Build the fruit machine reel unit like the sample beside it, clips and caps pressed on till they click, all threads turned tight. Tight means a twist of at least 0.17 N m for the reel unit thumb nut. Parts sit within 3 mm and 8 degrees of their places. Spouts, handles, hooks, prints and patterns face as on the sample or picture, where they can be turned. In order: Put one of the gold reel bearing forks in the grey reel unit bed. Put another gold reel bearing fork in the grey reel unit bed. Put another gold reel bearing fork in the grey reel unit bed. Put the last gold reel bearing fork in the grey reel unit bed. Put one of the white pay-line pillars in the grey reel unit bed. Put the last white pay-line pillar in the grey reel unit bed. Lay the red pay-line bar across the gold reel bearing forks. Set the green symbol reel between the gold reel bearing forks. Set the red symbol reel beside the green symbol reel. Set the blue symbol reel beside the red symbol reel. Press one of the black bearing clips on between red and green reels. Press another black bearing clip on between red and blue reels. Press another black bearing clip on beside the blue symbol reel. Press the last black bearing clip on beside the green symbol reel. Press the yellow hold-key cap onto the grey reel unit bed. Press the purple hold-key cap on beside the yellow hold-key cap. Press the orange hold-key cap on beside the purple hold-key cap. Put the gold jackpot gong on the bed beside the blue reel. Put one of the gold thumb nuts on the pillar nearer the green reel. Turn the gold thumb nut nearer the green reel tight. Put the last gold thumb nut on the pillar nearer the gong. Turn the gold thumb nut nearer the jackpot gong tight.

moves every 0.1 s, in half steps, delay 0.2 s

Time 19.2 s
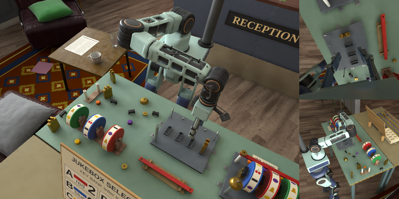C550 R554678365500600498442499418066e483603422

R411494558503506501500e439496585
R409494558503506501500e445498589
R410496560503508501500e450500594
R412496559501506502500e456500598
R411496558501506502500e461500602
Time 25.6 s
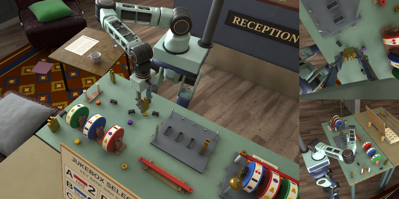C550 R508682396507600500434505425045e457613470

R593494436498494494500e530498399
R591494437498494494500e534502404
R593494436498492494500e543502403
R591496437498492496500e549502407
R593496436498492496500e554506409
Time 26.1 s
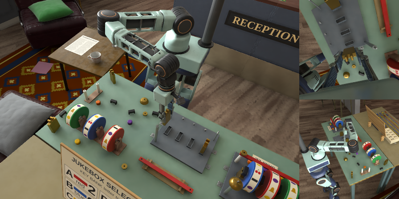C550 R533681378511599500440507420045e466612443

R590506440498492496500e557508417
R584518442498492496500e558512425
R561534458498496496500e542522449
R535544475498498496500e523530471
R513538490
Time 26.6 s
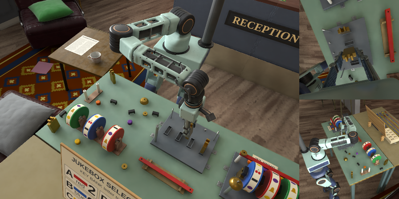C550 R556685363513599501446508417045e481615421

R502524499
R498512501
R498502501
hold
hold
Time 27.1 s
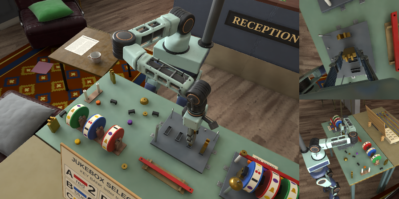C550 R557691361515599500446508416045e482619419

hold
R498504501
R497510503
R499510503
R498506501
R495502498
R492500497
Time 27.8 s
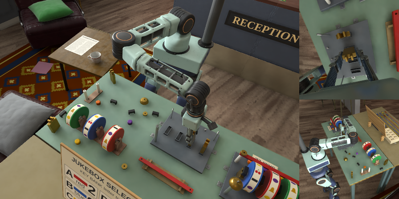C550 R557693362515599500446508416045e481620420

R498500496504498505500
R503502497507498512500
R507506497507500517500
R506508500502500514500
R504510500496500512500
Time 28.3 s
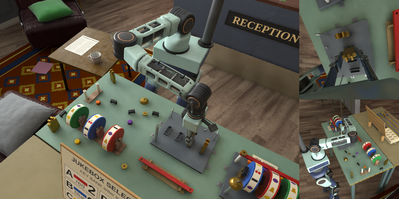C550 R557693361510599504446509416045e486617416

R503508503493500509500e511498491
R503508503492500507500
R502508504495500504500
R501504502
hold
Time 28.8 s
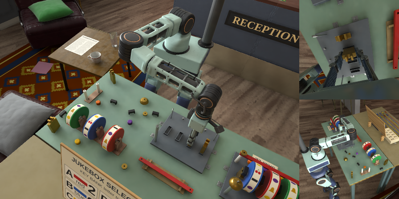C550 R559696362500600500446500416045e489616414

hold
R498502501498500501515
hold
hold
R502500499
R502498499
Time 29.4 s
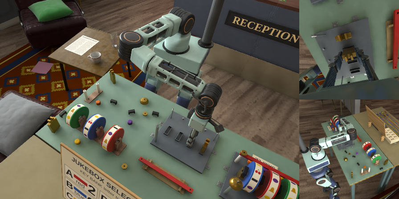C550 R558696362500600499446499416059e489616414

R500486500
R500472500
R498446501e500474504
R492426507502504499506e496464510
R471428529502516499500e474458532
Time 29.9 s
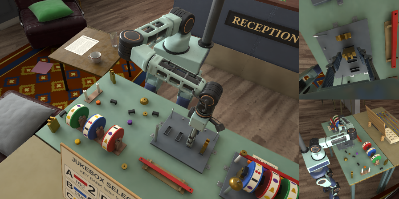C550 R559692362500600499446499416060e489613414

R449446549500528500500e453464554
R435466563500536500500e443476566
R434482566502538499500e444484570
R436494565503538501500e446486574
R432496566503538501500e447486582
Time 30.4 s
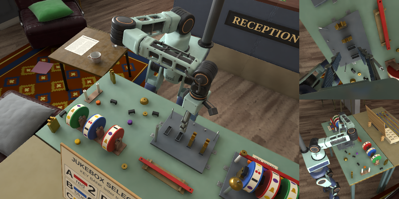C550 R547677373500600499429499429066e476604429

R432496566502538499500e453488586
R434496566502538499500e458490588
R436496565503538501500e463494589
R434496566503538501500e467492595
R433498564503536501500e474492597
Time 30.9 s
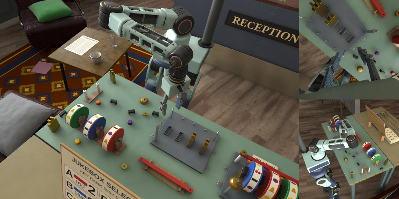C550 R529676391500600499409500459066e464602453

R433496564501536502500e480492601
R434496566500538500500e486494609
R436496565502538499500e493496606
R434496566503538501500e500498606
R435496563503536501500e506498605
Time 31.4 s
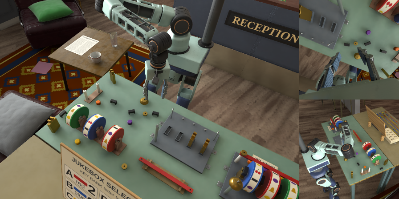C550 R511675409500600499400500494066e459600483

R433496564500536500500e516500608
R434496566500538500500e522504603
R434496566503538501500e525504600
R433496564503536501500e531502593
R433496564501538502500e538502588
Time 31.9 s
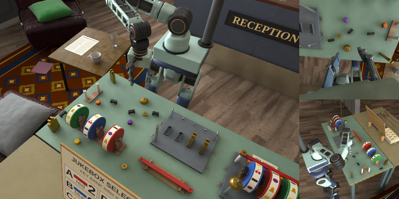C550 R494674427500600499404500529066e463601512

R434496566501538502500e542500582
R434496566500538500500e544504577
R433496564502538499500e543502569
R431498565503538501500e541504559
R432500566501536502500e543504554
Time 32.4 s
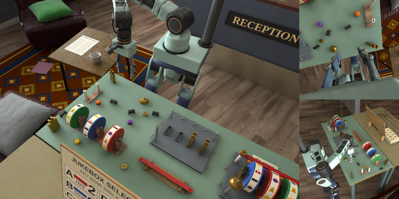C550 R476673445500600499420501560066e475603535

R436506565501536502500e539508549
R437518562501536502500e533512538
R453534545501526502500
R474544526501516502500
R489536511
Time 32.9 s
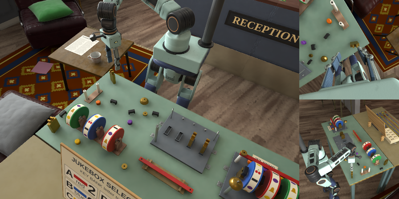C550 R458675462500600500445500583066e484606547

R496522502
hold
R499502498500500500500
R500500500
hold
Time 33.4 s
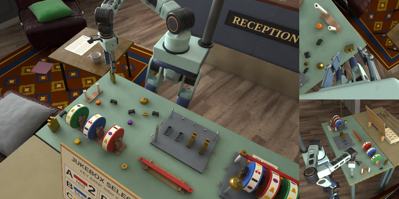C550 R456682464500600500449500586066e484608547

hold
hold
R503510501
R505522502e498516501
R503540503e496528500
R503554501e496528500
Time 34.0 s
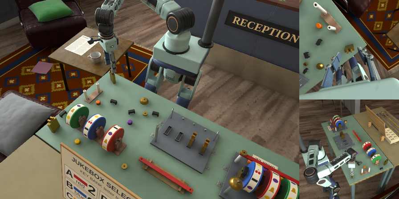C550 R456684465500600500449500586066e484609548

R503556501e496528502
R503546501500500500500e496526500
R500534500
R500520500
R500508500
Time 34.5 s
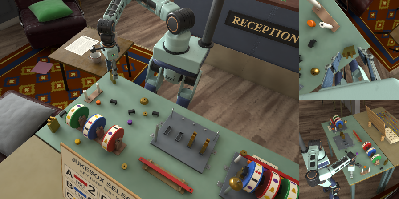C550 R457697465500600500449500586066e483616548

R500502500
hold
R500500500500500500460
R500500500500500500460
R500500500500500500460
R500500500500500500460
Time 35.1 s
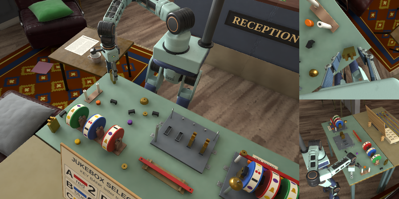C550 R457698465500600500449500586060e483617548

R500500500500500500490
R500500500500500500490
R500500500500500500490
hold
hold
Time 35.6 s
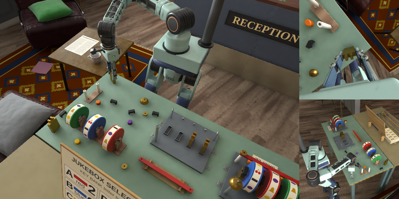C550 R457698465500600500449500586045e483617548

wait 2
R500490500
R500476500
R505454496500502500500e501480497
R512438487500504500500
R533444465500512500500
R558458440498520501500e474474467
R573474425496524502500
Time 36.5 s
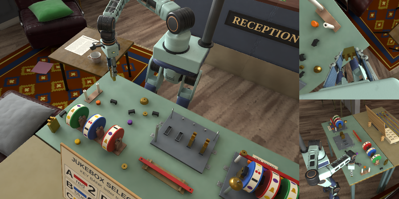C550 R459688463499600500451500587045e482610546

R575486424496526500500
R575494424496526500500e454480430
R576496422496526500500e451484423
R578496421496526500500e452480409
R576496422496526502500e454476398
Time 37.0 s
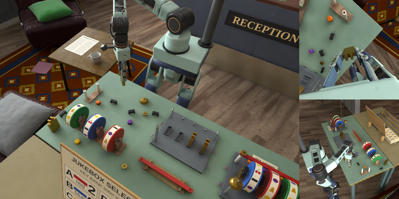C550 R478683443497600498472501596045e471603529

R574496422496526502500e461476388
R574496422496528502500e468476379
R576496422496528502500e478474371
R576496422496526502500e489474366
R574494422498526501500e501476364
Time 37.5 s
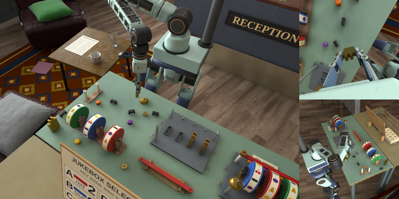C550 R498682422494600496497504600045e461596496

R574494422498528501500e512480364
R576496422496528502500e524482367
R575496424497526503500e534484372
R575494424497526503500e544486379
R572496428497524503500e550492389
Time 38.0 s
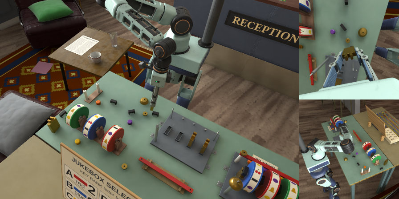C550 R519681400490599496522506597045e466590458

R561496437496520502500
R548498453498516501500e549474439
R539498463500514500500e577420456
R542502459499514503500e615384460
R553510444499520503500e653384451
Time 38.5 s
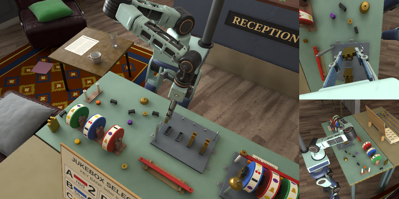C550 R535681383487599498540507591045e481582436

R557520438499520503500e658420447
R544532450497516503500e628456454
R524542475496508502500e583482466
R506534493e543494483
R500520500e519500492
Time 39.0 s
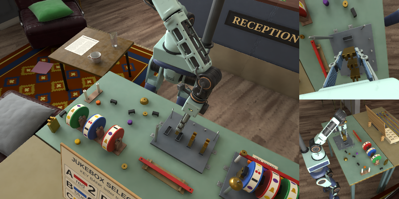C550 R548687370484599500553509584045e516564423

R499510503500500500500
hold
hold
hold
hold
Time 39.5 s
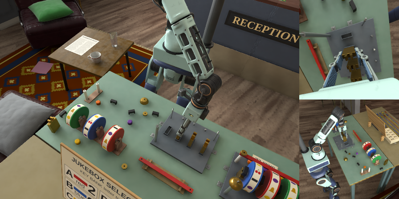C550 R548691369485599499554510584045e518564422

R501502502501500502500
R502504504e514496497
R503506503e516494498
R503504501e510498498
R504502500e508498499
R505500502e509494501
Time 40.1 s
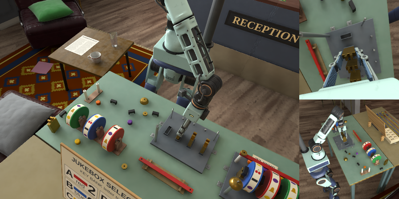C550 R548692370484599499554510584045e520564422

R502500504496500495500e502488510
R498502505493498488500e491484521
R494502507496498484500
R493504505498500486500e482496514
R494508502504500488500e484502504
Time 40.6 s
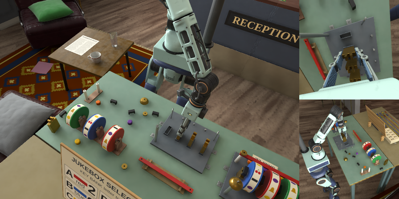C550 R548692370490599494554510584045e519561425

R496508500507500491500e483512496
R496510500508500493500e487516490
R497510499507500495500e494512490
R498506501e501506493
hold
